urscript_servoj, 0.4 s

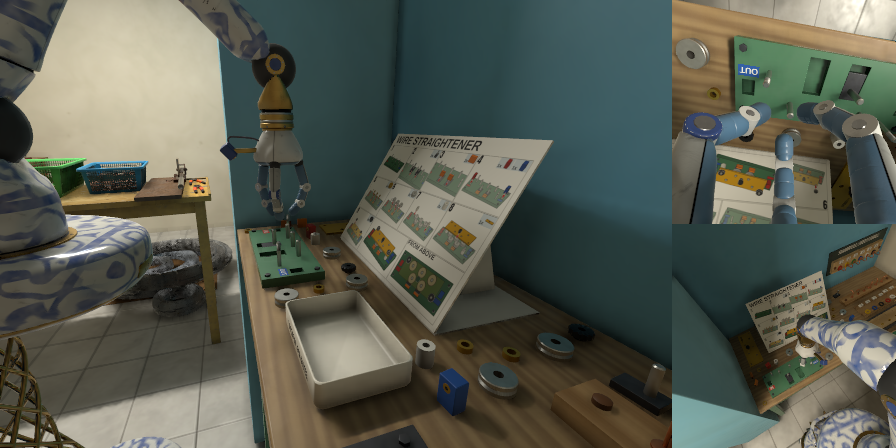R joints -21 22 -12 112 6 46 -74, 471 77 125, 1 0 -100, 20 98 0, 28, tips 0 -22 147, 19 11 147, -19 11 147. Torso joints 535. Base. Camera 475 -536 280, 16 94 -29, 99 -16 1
servoj([-0.3585, 0.3837, -0.2142, 1.9606, 0.1128, 0.7993, -1.2926])
rq_move(205)
set_thumb([0.000, -0.022, 0.147])
set_index([0.019, 0.011, 0.147])
set_middle([-0.019, 0.011, 0.147])
set_torso([0.535])
set_base([0.000, 0.000, 0.0000])

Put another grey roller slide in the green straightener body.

servoj([-0.3566, 0.3864, -0.2140, 1.9580, 0.1140, 0.8002, -1.2947])
set_index([0.018, 0.011, 0.147])
set_middle([-0.018, 0.011, 0.147])
set_base([0.034, -0.067, 0.0503])
